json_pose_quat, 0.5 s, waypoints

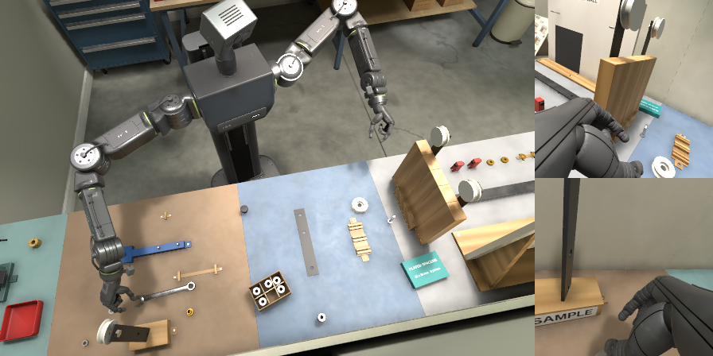R 544 -581 76, 33 19 -93, 55 -83 3, 15, tips 13 20 104, 13 58 106, 6 37 62, -8 34 55, -18 33 50. L 400 404 194, 47 -67 -58, -82 -57 0, 15, tips 13 -20 104, 13 -59 105, 5 -36 62, -8 -34 55, -18 -33 50. Base. Camera 845 -175 1098, -45 16 -88, 41 91 -5
{"right": {"position": [0.544, -0.581, 0.076], "rotation": [0.043, -0.939, -0.285, -0.188], "gripper": 0.015, "thumb": [0.013, 0.020, 0.104], "index": [0.013, 0.058, 0.106], "middle": [0.006, 0.037, 0.062], "ring": [-0.008, 0.034, 0.055], "little": [-0.018, 0.033, 0.050]}, "left": {"position": [0.400, 0.404, 0.194], "rotation": [0.214, 0.788, -0.409, 0.408], "gripper": 0.015, "thumb": [0.013, -0.020, 0.104], "index": [0.013, -0.059, 0.105], "middle": [0.005, -0.036, 0.062], "ring": [-0.008, -0.034, 0.055], "little": [-0.018, -0.033, 0.050]}, "base": [0.000, 0.000, 0.000]}

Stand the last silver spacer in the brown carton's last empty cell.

{"right": {"position": [0.543, -0.582, 0.076], "thumb": [0.012, 0.020, 0.104]}, "left": {"position": [0.401, 0.402, 0.194], "rotation": [0.212, 0.788, -0.409, 0.408], "index": [0.013, -0.058, 0.105], "middle": [0.005, -0.037, 0.062], "little": [-0.017, -0.033, 0.049]}, "base": [0.013, 0.053, 0.043]}
